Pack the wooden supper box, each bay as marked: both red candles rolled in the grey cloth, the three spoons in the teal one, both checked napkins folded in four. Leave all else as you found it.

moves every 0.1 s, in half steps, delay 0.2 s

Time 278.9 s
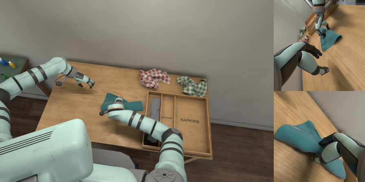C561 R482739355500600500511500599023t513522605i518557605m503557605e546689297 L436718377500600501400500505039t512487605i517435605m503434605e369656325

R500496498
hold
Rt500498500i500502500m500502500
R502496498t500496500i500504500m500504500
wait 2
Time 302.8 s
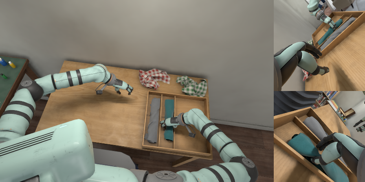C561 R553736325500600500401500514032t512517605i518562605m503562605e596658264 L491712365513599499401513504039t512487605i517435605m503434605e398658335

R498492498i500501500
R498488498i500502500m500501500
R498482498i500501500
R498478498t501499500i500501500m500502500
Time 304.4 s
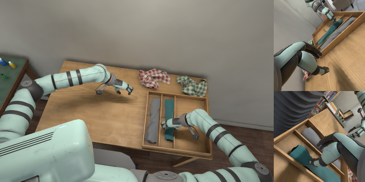C561 R552724320500600500401500514044t512511605i518567605m503567605e600648259 L491712365513599499401513504039t512487605i517435605m503434605e398658335

R502486518502524504500i500501500 L496496504500480498500
R504484520502526502500i500501500 L495498506500480498500
R504482522502526502500 L495496508500480498500
R504482526504526502500t500499500i500501500m501501500 L495496510500480498500
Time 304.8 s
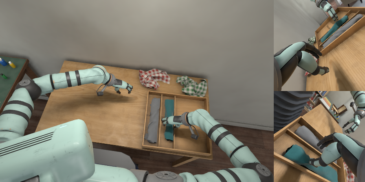C561 R553722324497600501405497531045t512510605i518568605m503568605e600647258 L491712366514599502402514490039t512487605i517435605m503434605e396656335

R505482529504526502500i500501500 L495496512502482498500
R505480529502524504500t500499500i500501500m500502500 L495496512502482498500
R505480531502524504500i500501500m500501500 L495496510500480498500
R507480533504526502500t500499500i500501500m500501500 L497496512500480498500
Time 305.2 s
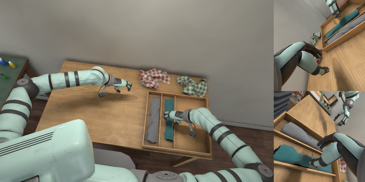C561 R554718331495600503413494549047t512510605i518569605m504569605e600645258 L490712369515599504404515476039t512487605i517435605m503434605e395655336

R507482535504526502500e499492514 L497496514502482498500
R507484535502524504500t500499500i500501500m500501500e499492516 L497496514502482498500
R507486535502524502500 L497498514500480498500
R507488535504526502500 L499498514500480498500
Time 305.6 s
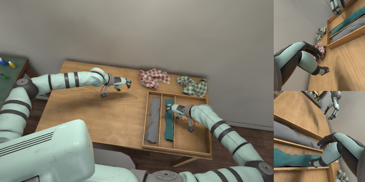C561 R556715338493600506423491563048t512509605i518570605m504570605e600644259 L490711372515599507408517464039t512487605i517435605m503434605e395655336

R507490535504526502500 L499498514502480498500
R507490539504526502500 L501496516502478498500
R508492543504526500500 L502496520502478500500
R510492547504526500500 L502498522502478500500
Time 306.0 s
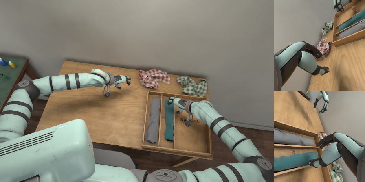C561 R558713347492599509439488578049t512509605i518570605m504570605e600643264 L490711376515598510417518448039t512487605i517435605m503434605e396659335

R513492551506526501500 L504498524502478498500
R511492553506526501500 L504496526502476498500
R511494553504526500500 L504496526502476498500
R511494553504526500500 L504496526502478498500
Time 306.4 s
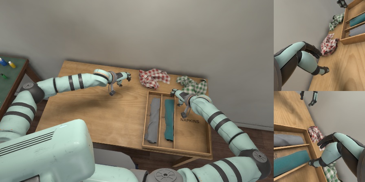C561 R562712359494599513456485588049t512509605i518570605m504570605e598644269 L491711383514598513427519434039t512487605i517435605m503434605e400662334

R512492549506526501500 L504498524502478500500
R512492547506526501500 L504496524502478500500
R510494541504526500500 L502496520502478498500
R509494537504526500500 L502496518502478498500
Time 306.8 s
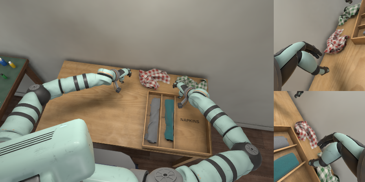C561 R565712371495598517474482595049t512509605i518570605m504570605e595649275 L492711389512598516439520423039t512487605i517435605m503434605e405664334

R505496529504526500500 L503496514502476498500e526502498
R504496520504524500500 L501496510502478498500
R501496510504516498500 L500496504502488500500
R498496502502506498500
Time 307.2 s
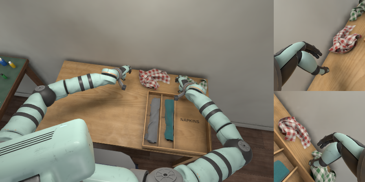C561 R567711378497598520493480598049t512509605i518570605m504570605e593654279 L493711393510598518454521414039t512487605i517435605m503434605e410665333

hold
hold
R481504510498492500500t500502500i500498500m500499500
R464510525496484500500t501507500i500495500m500497500
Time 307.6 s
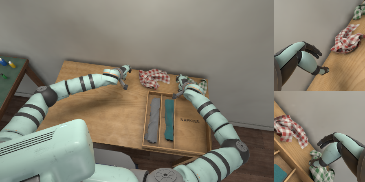C561 R567711379499598521495479598049t512509605i518570605m504570605e592655279 L493711393509598519455521413039t512487605i517435605m503434605e411665333

R453514534496482498500t500501500i500499500m500499500
R444518539496482498500t500507499i500495499m500497499
R444520537496482500500t500501500i500498500m500498500
R449522534496482500500t500504500i500497500
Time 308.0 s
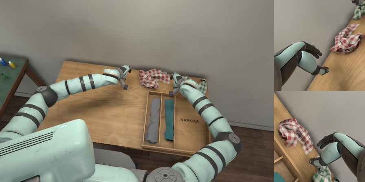C561 R557716386497598517482482597043t513512605i518567605m504568605e586657288 L493711393509598519455521413039t512487605i517435605m503434605e411665333

R451530530496482498500t501509499i500494500m500496500
R456536524494482497500t500499500i500500501m500499500
R464536519494482497500t500504500i500497500m500498500
R472530516496484498500t499496500i500502500m500499500
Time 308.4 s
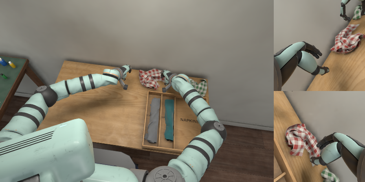C561 R548722392495599513470486594033t513519604i518562605m504565605e579660296 L493711393509598519455521413039t512487605i517435605m503434605e411665333

R483518507498490498500
Rt500497500m500499500
hold
hold
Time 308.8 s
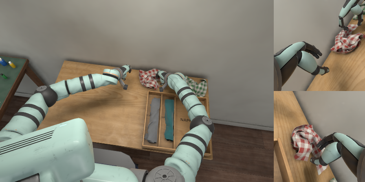C561 R543728396495599510461489591036t513516604i518564605m504564605e570664302 L493711393509598519455521413039t512487605i517435605m503434605e411665333

hold
hold
R498502500498512500500i500499500
R500510498496522498500t500501500
R500514498496526498500m500499500
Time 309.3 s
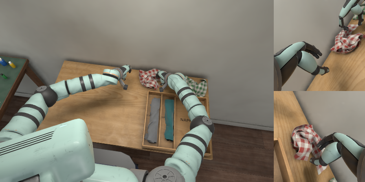C561 R544728395496599510462489592036t513515604i518564605m504564605e570663303 L493711393509598519455521413039t512487605i517435605m503434605e411665333

R500516498496526498500m499500500
R500516498494526497500m500499500
R500516498496524498500
R498516498498516500500
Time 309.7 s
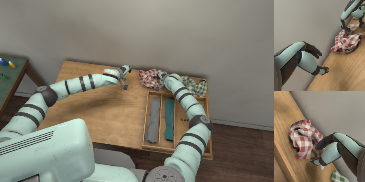C561 R544732396498600507479493597035t513516604i518563605m503563605e569664303 L493711393509598519455521413039t512487605i517435605m503434605e411665333

R498516496
R498516496
R496514498
R496510498
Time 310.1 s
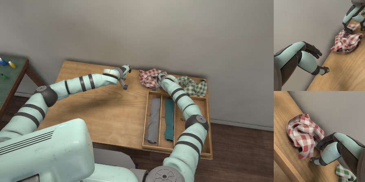C561 R544737395499600505490495599034t513516604i518563605m504563605e566667304 L493711393509598519455521413039t512487605i517435605m503434605e411665333

R498506498
hold
hold
Rt500502500i500498500m500498500
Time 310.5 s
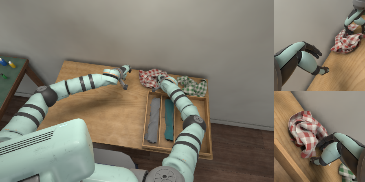C561 R544740396499600505490495599034t513516604i518563605m504563605e564668305 L493711393509598519455521413039t512487605i517435605m503434605e411665333

R496496496t500506500i500496500
Rt500502500i500498500
Rt500506499i500496499m500498499
Rt500501500i500498500m500498500
R496496498t500503500i500498500m500499500
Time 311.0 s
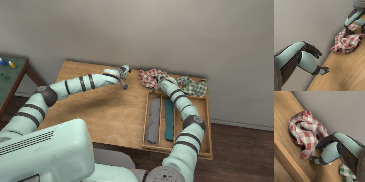C561 R544740396499600505490495599025t513521604i518558605m504560605e564668305 L493711393509598519455521413039t512487605i517435605m503434605e411665333

Rt500500501i500500501m500499501
R494496495t500503500i500498500m500499500e497494506
R494496495t501511497i500492498m500496499
R494496497t502520494i499486496m500492498
Rt503525490i499483494m500490497
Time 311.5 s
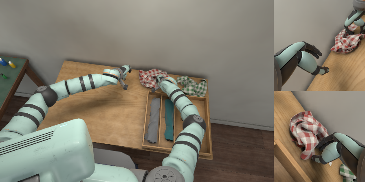C561 R543740395499600505490495599023t513523604i518557605m504559605e564667305 L493711393509598519455521413039t512487605i517435605m503434605e411665333

hold
Rt501507497i500494498m500496499
R496496496t499487505i501507503m500505503
Rt500493504i500503502m500503503
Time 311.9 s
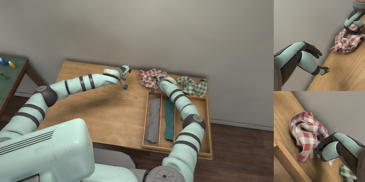C561 R543740396499600505490495599000t514540599i517547602m504549602e564667305 L493711393509598519455521413039t512487605i517435605m503434605e411665333

Rt499487504i500505502m500503502
hold
hold
hold
